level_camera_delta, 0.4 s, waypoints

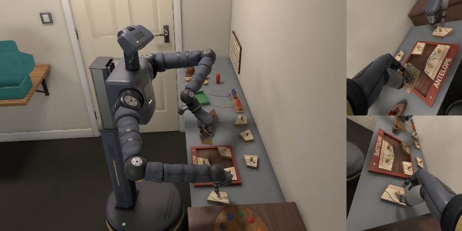R 149 1123 1015, 0 100 0, 41 0 91, 14, tips 15 27 125, 15 67 126, 7 43 74, -10 41 66, -21 39 60. L 115 1049 1314, 3 100 -2, -85 4 52, 0, tips 17 -36 124, 17 -57 125, 7 -45 63, -10 -43 56, -22 -42 51. Base. Camera 1976, -3 57 82, 100 5 0

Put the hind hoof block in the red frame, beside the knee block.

R500500500500499500500t500500500i500500500m500500499r500500500l500500500 L497575496500500500499t501491497i501510497m500500500r500500500l500500500 B500500500
